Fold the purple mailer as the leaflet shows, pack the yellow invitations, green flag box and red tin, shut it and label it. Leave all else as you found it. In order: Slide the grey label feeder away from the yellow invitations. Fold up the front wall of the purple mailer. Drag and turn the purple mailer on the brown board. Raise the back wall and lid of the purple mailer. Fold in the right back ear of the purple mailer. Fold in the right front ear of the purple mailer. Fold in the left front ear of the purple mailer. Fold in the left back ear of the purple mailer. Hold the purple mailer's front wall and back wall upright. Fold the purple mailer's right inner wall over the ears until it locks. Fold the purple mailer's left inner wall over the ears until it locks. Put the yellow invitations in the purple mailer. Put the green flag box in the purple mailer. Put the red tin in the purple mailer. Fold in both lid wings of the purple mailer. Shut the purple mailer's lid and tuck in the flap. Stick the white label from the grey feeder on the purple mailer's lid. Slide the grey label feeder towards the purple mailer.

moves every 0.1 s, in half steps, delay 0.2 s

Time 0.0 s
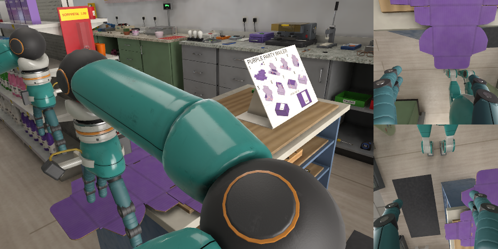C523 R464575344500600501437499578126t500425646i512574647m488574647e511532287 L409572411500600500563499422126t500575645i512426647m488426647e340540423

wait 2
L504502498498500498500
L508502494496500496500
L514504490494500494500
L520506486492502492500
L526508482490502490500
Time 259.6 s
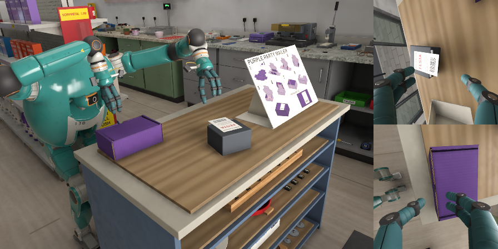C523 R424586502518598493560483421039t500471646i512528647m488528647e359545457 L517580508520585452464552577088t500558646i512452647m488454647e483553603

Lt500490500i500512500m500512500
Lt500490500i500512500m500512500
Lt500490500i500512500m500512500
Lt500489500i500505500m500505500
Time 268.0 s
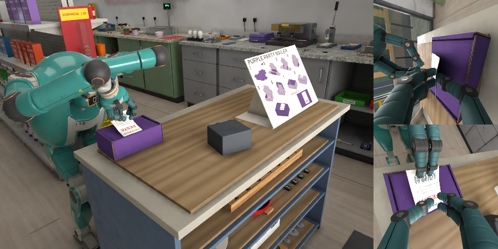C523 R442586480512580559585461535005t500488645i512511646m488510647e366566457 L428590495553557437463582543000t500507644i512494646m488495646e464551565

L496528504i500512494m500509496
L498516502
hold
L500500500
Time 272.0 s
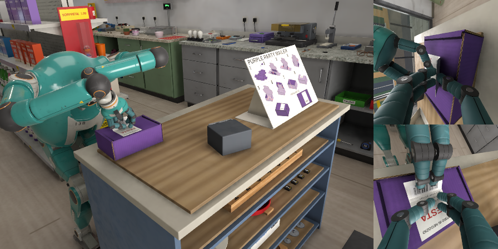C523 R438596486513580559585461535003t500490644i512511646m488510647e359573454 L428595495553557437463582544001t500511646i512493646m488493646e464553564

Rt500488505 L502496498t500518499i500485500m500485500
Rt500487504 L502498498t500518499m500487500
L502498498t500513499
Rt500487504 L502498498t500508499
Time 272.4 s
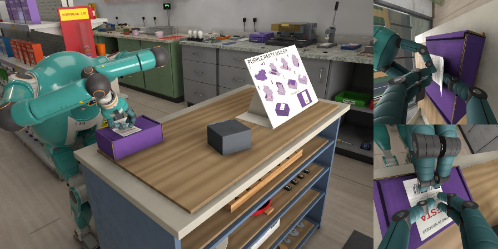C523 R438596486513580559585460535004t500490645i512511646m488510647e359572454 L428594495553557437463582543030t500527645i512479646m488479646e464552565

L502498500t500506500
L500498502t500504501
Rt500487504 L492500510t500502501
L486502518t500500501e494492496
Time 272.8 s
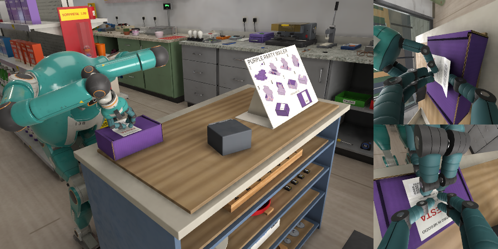C523 R438596486513580559585460535004t500489645i512511646m488510647e359572454 L429593494553557437463582543039t500532644i512477646m488476646e464552565

Rt500486504 L476502528t500498501e490476496
L466500538e482460494
R500516496498502502500t500488504 L462500540t500498500e478458492
L462498538e476458492
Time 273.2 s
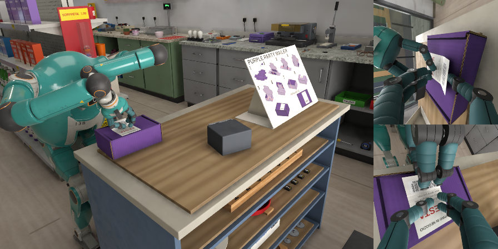C523 R438596487512579560585461535006t500488645i512511646m488510647e359573454 L426593499554556437464583542036t500529646i512476646m488476646e462547564

R502518496t500489504 L472498528t500499499e482472494
Rt500490504 L480498518
Rt500490504 Lt500499499
Rt500491504 Lt500498500
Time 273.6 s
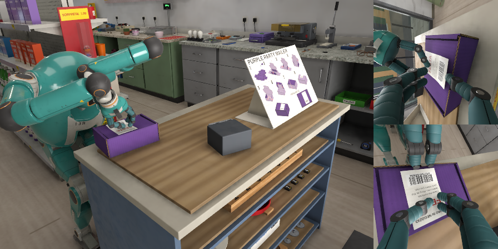C523 R438596487512580559585461535006t500487646i512511646m488510647e360572454 L421593504553556437464583543034t500527646i512476646m488476646e459542563

hold
Rt500491503
Rt500491503
Rt500492503
L504502498
L504502496
L504502496
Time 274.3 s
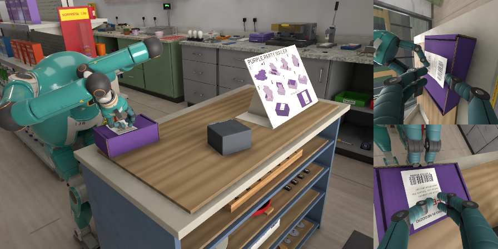C523 R438596487512580559585461535005t500488646i512511646m488510647e360572454 L421593504553557437463582543032t500526646i512476646m488476646e459542563

Rt500493502
hold
hold
R510514484498506500500 L488496516e486476498
R514510474498510500500t500493503 L472488532e476452498
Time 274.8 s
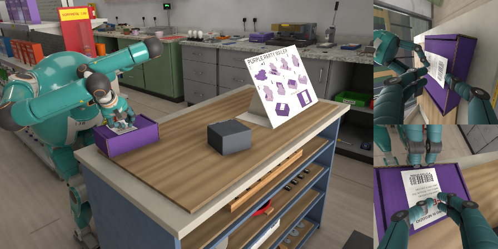C523 R438596487512580559585461535005t500488645i512511646m488510647e360573454 L421593504553557437463582544032t500526646i512476646m488476646e459542563

R510510478498510498500 L466484538e466446496
R498508496498508500500t500494502 L466486538e464450496
R486508512t500495502 L466486540e468458496
R476508526 L468488538
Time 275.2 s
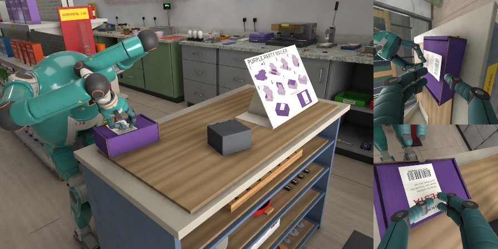C523 R439596485515580558587461530005t500488646i512511646m488510647e359572453 L415590511553557437463582543032t500526646i512476646m488476646e454534563

R472506532 L480492522
R474508532
R476508532 L500500500
R478508530
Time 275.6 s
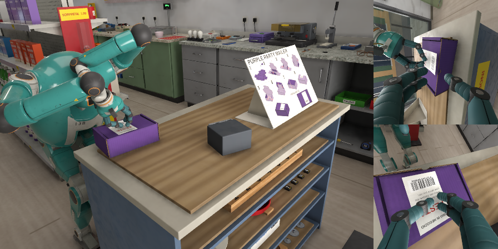C523 R434596491516580557587461529005t500488645i512511646m488510647e354573451 L410588517553557437464582543032t500526646i512476646m488476646e449528561

R478508528
R478508528
R480508528
R482512526
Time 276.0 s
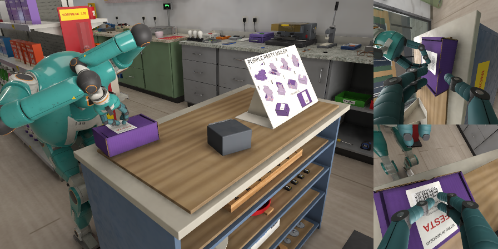C523 R430596495517580557587461529004t500489645i512511646m488510647e351573450 L410588517553557437464582544032t500525646i512476646m488476646e449528562

R488506516
R494508508502500500500
Rt500495502
hold
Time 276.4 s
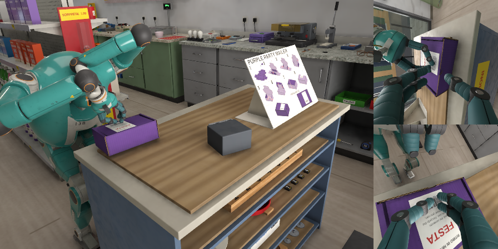C523 R427596500516580558587461529005t500488645i512511646m488510647e348574450 L410588517553557437464582544032t500526646i512476646m488476646e449528562

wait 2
L500500500
L498500502
Rt500495502
L498500500
hold
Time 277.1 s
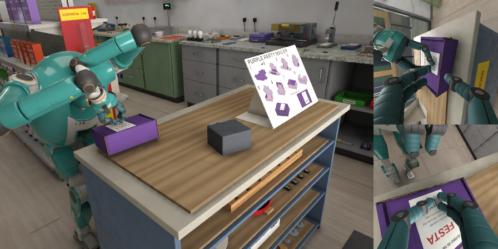C523 R427596500517580558587461529005t500488645i512511646m488510647e348574450 L410588517553557437464582544032t500526646i512476646m488476646e448528561

L500500500500500502500
R502506500 L502498500t500504500i500495500m500495500
R510508492t500496502 L502494500t500513500i500487500m500487500
R518508484 L500490500t500520500i500479500m500479500
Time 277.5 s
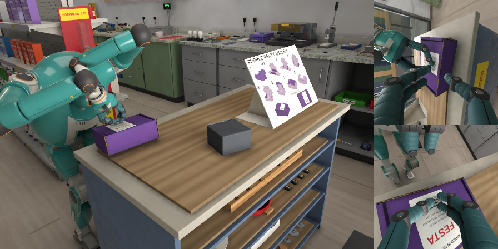C523 R427596500517580558587461529005t500488645i512511646m488510647e348574450 L410588517553557437463582544032t500526646i512476646m488476646e449528562

R522508480 L500486498t500526500i500474500m500474500
R524506478 L502486498t500525500i500472500m500472500
R522500478 L502486500t500528499i500476500m500476500
R516488482t500491501i500504500m500504500e514486504 L500486500t500527498i500472497m500472497
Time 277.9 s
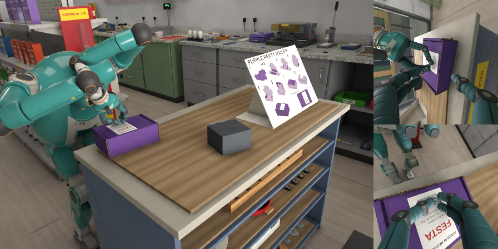C523 R430596496516580558587461529005t500489646i512511646m488510647e351574451 L410586517553557437463582544077t500548646i512454647m488453647e449527563

R504468488t500482500i500512500m500513500e508476502 L500486498t500521496i500476495m500478495
R492448490t500479499i500520500m500521500e502472500 L500486500t500513496m500484495
R478442484t500479499i500524500m500524500e490472496 L500488500t500508496
R466442474t500487499e474468492 L500488500t500506497
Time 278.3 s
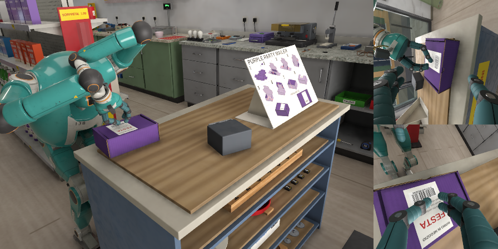C523 R432591493516580558588461529023t500477647i512517646m488517647e353570451 L410582517553557437463582544126t500578644i512422644m488423644e449525564

R458442470t500494499 Lt500503498
R458446472 Lt500500499
R474468484 L500500500
R492490494
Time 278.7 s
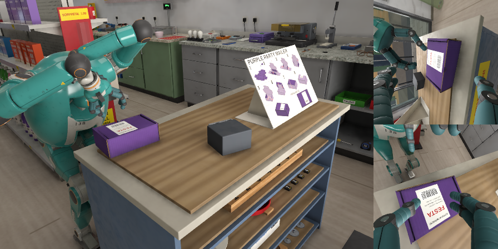C523 R426580488517580558587461529058t500461646i512536646m488536647e348565450 L410581517553557437463582544126t500584640i512418642m488418642e449524565

hold
hold
L546500498500486512500
L592502495498472526500
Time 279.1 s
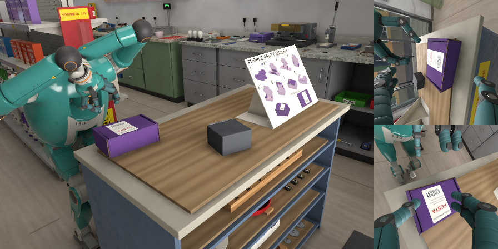C523 R422576486516580558587461529059t500461645i512538646m488537647e346563449 L410580517553557437463582544126t500583640i512418642m488418642e449524565

L612504495498466530500t500500501e585532575
L610504495498466530500e573528579
L608502493498466530500
R500500500 L608502495496468530500
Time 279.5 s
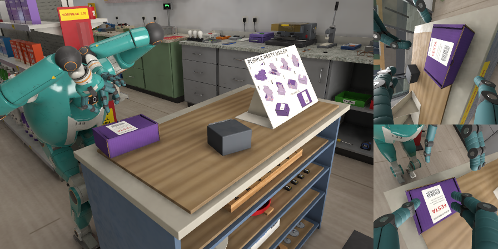C523 R423576486516580558587461529059t500461645i512538646m488537647e346563449 L428581516553566447441574533126t500583641i512418642m488418642e466531580

L610502495496468530500
L610502495498466530500
L610502495498466530500e524524552
L608502495496468528500e518518546
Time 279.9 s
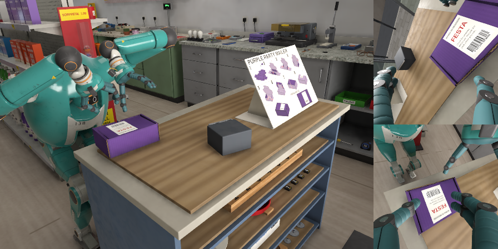C523 R423576486516580558587461529059t500461645i512538646m488537647e346563449 L452582515548578459419557515126t500583641i512418642m488418642e476538595

L608504495496468528500
L610504495498466530500
L610504495498466530500
L608504495496468528500
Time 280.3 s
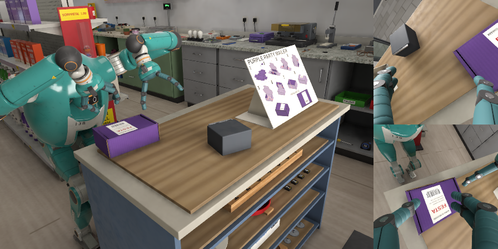C523 R423576487516580558587461529059t500461645i512538646m488537647e346563449 L475583514538587469408537492126t500583641i512418642m488418642e480543602

L610504497496466528500
L608502497498466528500e496506476
L602502497498468526500
L596502497496472524500
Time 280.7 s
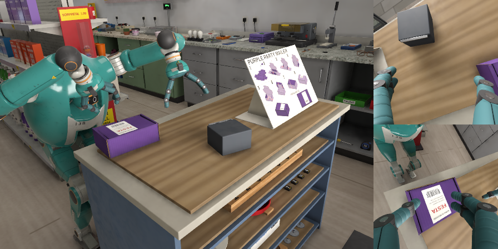C523 R423576487516580558587461529059t500461645i512538646m488537647e346564449 L499584513524594475407515468126t500583641i512418642m488418642e480546599

L568504500498480518500
L530502500
hold
L500498500500498498500
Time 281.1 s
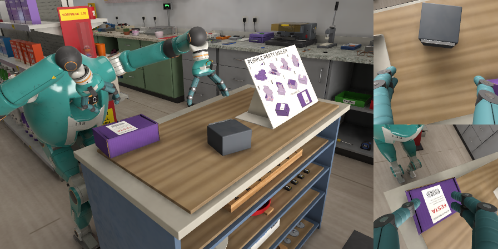C523 R423576486516580558587461529059t500461645i512538646m488537647e346564449 L515584512511597478412499452126t500583641i512418642m488418642e478548591

hold
hold
B505500498
B518501492
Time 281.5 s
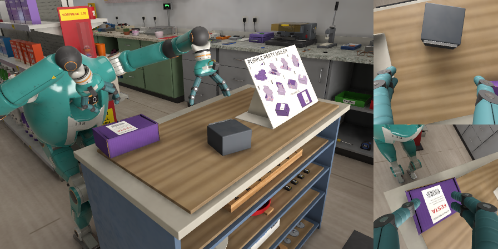C523 R423576486516580558587461529059t500461645i512538646m488537647e346564449 L515584512512597478413500451126t500583641i512418642m488418642e478548591

B534502485
L508508494 B546503481
B550503479
B545503481
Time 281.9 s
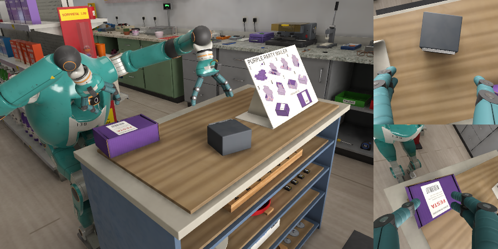C523 R427576479518580557588461526059t500461645i512538646m488537647e351564442 L520584502512597477411500454126t500583641i512418642m488418642e488548578

B533502486
B517501493
hold
hold
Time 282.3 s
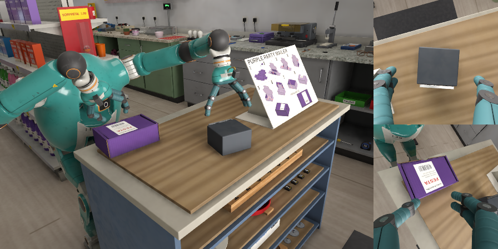C523 R436576463521580557590461522059t500461645i512538646m488537647e357564432 L531585481510597477409500458126t500583641i512418642m488418642e499548562

hold
hold
hold
hold
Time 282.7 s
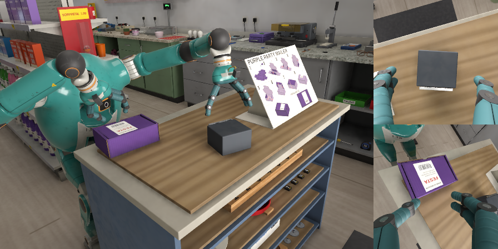C523 R435576464521580556589461522059t500461645i512538646m488537647e356564433 L530584482511597477409500458126t500583641i512418642m488418642e499548563

hold
L498528498
L496554494500498500500
L496560496
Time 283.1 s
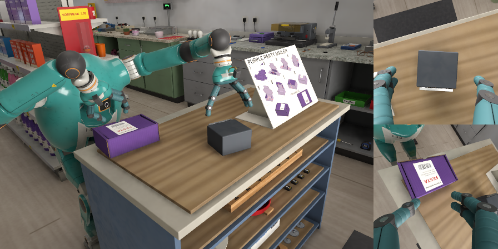C523 R435576464521580556589461522059t500461645i512538646m488537647e356564433 L530584482511597477409500458126t500583641i512418642m488418642e499548563

L496550498
L498546498
L500540498t500495503i500506503m500504502
L500532500t500487504i500514504m500512504
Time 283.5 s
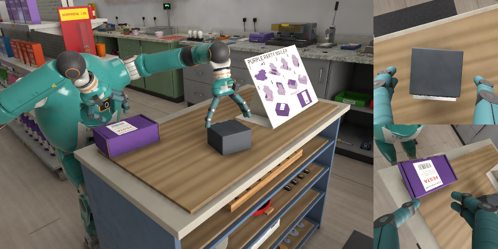C523 R435576463521580556590461522059t500461645i512538646m488537647e356564433 L529597481511597477409500458126t500583641i512418642m488418642e502555565

L500520502t500487504m500512504
L500510502m500509503
Lt500498501i500511501m500510502
Lt500499500i500506501m500513501
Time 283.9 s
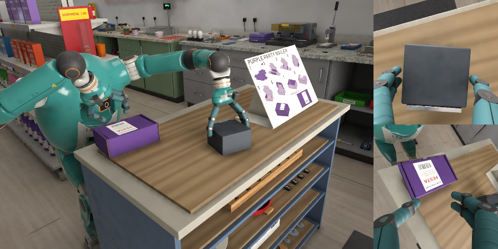C523 R435576463521580556590461522059t500461645i512538646m488537647e356564433 L529603481511597477409500457125t500571645i512430646m488428646e502557566

Lt500497499i500506500
Lt500493500i500501500m500499500
L498500498t500490504i500510502m500507502
Lt500478506i500519503m500518503
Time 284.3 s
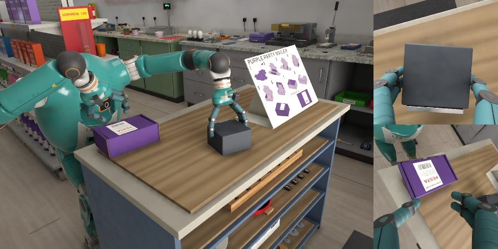C523 R435576463521580556590461522059t500461645i512538646m488537647e356564433 L529603481511597477410500457117t500570645i512436646m488436646e502557566

Lt500469505i500529503m500528503
hold
Lt500467503i500530502m500529502
hold
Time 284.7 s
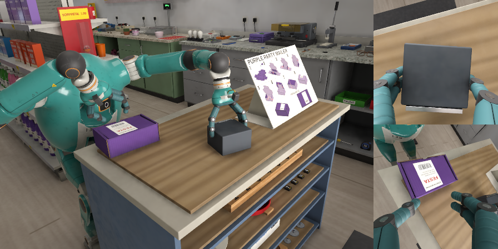C523 R435576463521580556589461522059t500461645i512538646m488537647e356564433 L529603481511597477410500457115t500567647i512436646m488435647e502557566

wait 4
L500498500
L498496500
L492494506
L482492512
L468492522500502500500e508488534
L454492530500504500500
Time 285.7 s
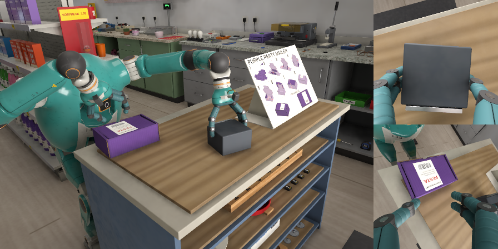C523 R436576463521580556590461522059t500461645i512538646m488537647e356564433 L529603481511597476410500457114t500567647i512436646m488435647e503557567

L444496534
L440500534502506502500
L442498534502508500500
L440500534504508500500
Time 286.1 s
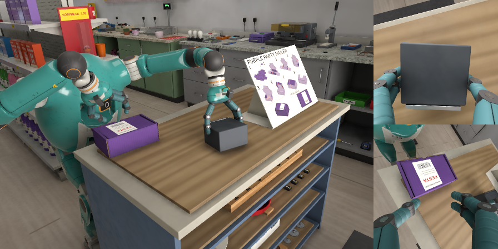C523 R436576463521580557590461522059t500461645i512538646m488537647e356564433 L523602487512596475410500457114t500564647i512432645m488433646e505555576

L440500534504506502500
L440500536504508502500
L440500536e502490530
L440500536504508502500e500486526
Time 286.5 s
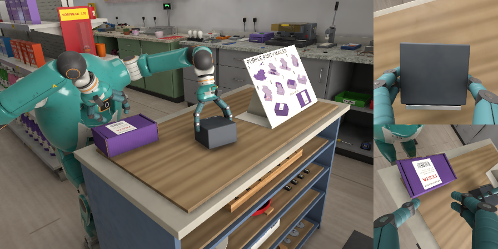C523 R436576463521580557590461522059t500461645i512538646m488537647e356564433 L514602493511596475409500459114t500563647i512432645m488432646e506555583

L442500536
L442498536504508502500
L440500536504508502500
L440502538
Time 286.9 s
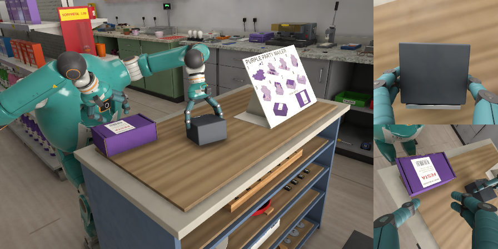C523 R436576463521580557590461522059t500461645i512538646m488537647e357564433 L507602498511596474408500461114t500563648i512432645m488432646e507553588

L440502538504506502500
L442502538
L444504536504508502500
L446506532
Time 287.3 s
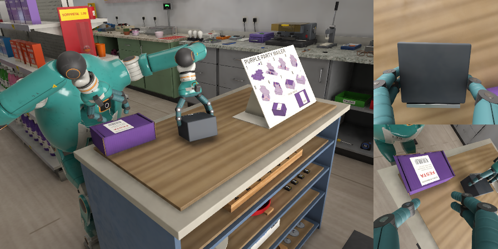C523 R436576463521580557590461522059t500461645i512538646m488537647e357564433 L498601505511596474407500463114t500563648i512431645m488432646e507552593

L458510522
L468514514t500479502i500526504m500524503
Lt500493501i500509503m500508502
L476514510t500502500i500500501m500500501
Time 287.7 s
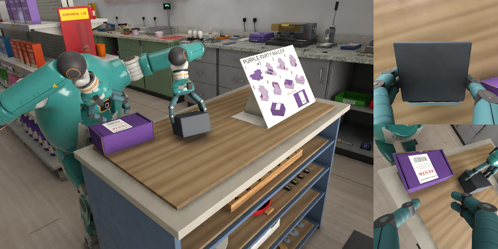C523 R436576463521580556590461522059t500461645i512538646m488537647e357564433 L492601509511596473407501464114t500562648i512430644m488431645e507552597

Lt500504500i500500501m500499501
Lt500505500i500501501m500500501
L492500500t500505500i500502502m500499501
Lt500514496i500496500m500493498
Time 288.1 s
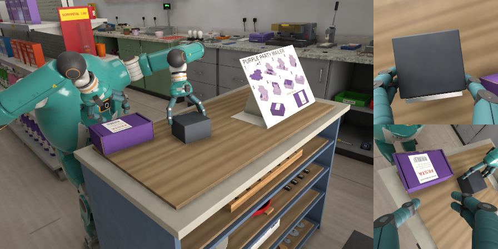C523 R435576464521580556590461522059t500461645i512538646m488537647e357564433 L490603511509596475406500466123t500564648i512422642m488426645e507552597

Lt500514495i500496500m500491497
Lt500512495m500492497
Lm500498499
L500498500t500503498i500502501
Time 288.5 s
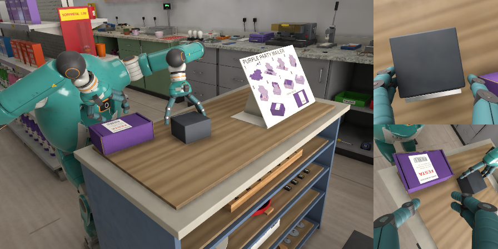C523 R435576463521580556589461522059t500461645i512538646m488537647e356564433 L489603511509597475406500466126t500577644i512417642m488419643e507552596

L500486500m500502501
L500468500t500501499
L500450502i500502500
L500436506i500501500m500501500e494472506
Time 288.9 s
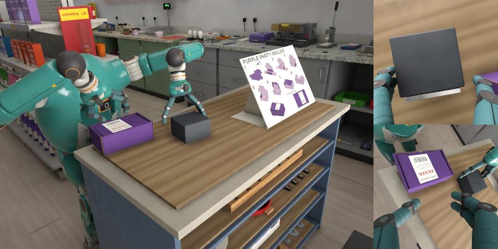C523 R435576463521580556590461522059t500461645i512538646m488537647e357564433 L489602511509597475406500466126t500581642i512417642m488418642e507552596

L500428520
L500426534
L500428544
L500432546
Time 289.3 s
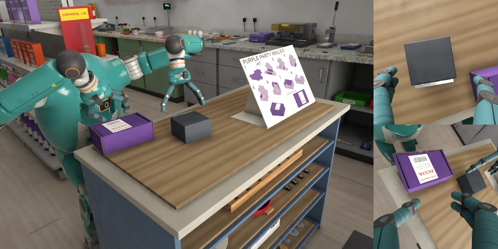C523 R435576463521580556589461522059t500461645i512538646m488537647e356564433 L489587514509596475406500466126t500582641i512419643m488420643e505545599

L500458530
hold
hold
hold
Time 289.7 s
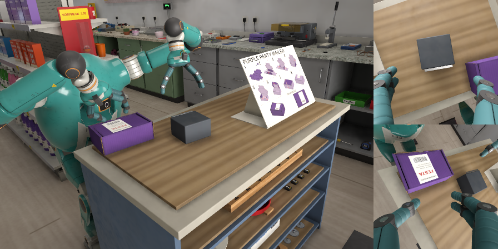C523 R435576464521580556589461522059t500461645i512538646m488537647e356564433 L489575521509596475406500466126t500582641i512419643m488419643e504543604

hold
hold
hold
hold
